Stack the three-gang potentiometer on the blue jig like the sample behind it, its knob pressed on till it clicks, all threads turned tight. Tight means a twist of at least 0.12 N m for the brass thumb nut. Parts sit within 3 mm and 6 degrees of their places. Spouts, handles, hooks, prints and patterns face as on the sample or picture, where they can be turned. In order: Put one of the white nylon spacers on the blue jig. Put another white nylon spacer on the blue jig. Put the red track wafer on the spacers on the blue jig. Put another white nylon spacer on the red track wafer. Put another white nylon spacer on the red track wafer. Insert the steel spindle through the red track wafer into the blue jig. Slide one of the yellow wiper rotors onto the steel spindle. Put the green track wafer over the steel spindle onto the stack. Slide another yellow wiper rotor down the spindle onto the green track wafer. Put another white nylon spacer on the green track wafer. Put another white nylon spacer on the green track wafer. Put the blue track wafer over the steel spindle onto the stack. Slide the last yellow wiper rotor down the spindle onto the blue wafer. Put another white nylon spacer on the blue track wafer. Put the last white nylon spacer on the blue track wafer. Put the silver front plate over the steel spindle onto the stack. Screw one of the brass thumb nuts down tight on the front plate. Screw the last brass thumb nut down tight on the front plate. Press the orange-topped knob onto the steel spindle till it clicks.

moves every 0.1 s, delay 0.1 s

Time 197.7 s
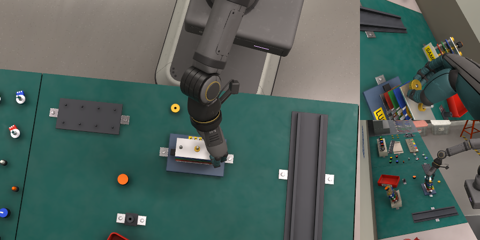C578 R517807300495600501516502401016t513525604i518555605m503554606e534733395

R500500498498531500500t500508498i500494499
Rt500509497i500493498m500494497
hold
Rt500510497i500495498m501495498
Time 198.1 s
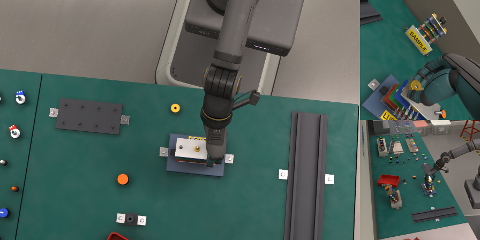C578 R517806299495600500490500401016t512524604i518553605m503553605e536733397

Rt501509498i500497499m501496499
Rt501508499i500498500m501497499
Rt501507499
R499500500500500498500t500503499i500499500m500498499
R499500499500500496500t500500499i500500499m499500500
R498500498500500495500t500499500m500501500
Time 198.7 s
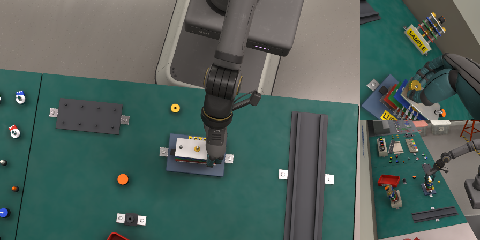C578 R517806299496600500489500401017t512524605i518554605m504553605e536733397

R498500496t500498500i500502500m500502500
R498500494t500498500i500503500m500502500
R498499492t500497500i500504501m500504500
R498499490499500499500t500492500i500510501m500510500
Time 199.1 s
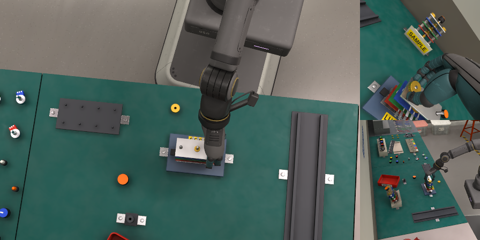C578 R517806298499600500489500401024t512519605i519556605m503555605e537733395

R498500490t500486499i500515501m500515500
R498500491t500482499i499517500m500517500
R498500494t500484498i499511500
Rt500494500
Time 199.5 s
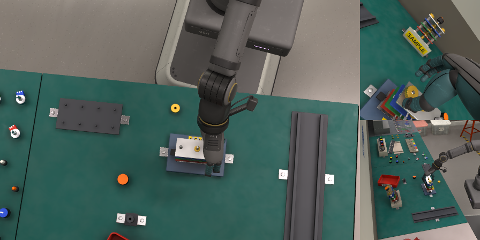C578 R517806295500600500489500401056t512503604i518572606m503571605e539734392

Rt500501500
Rt500504501
Rt500503501
Rt500502500
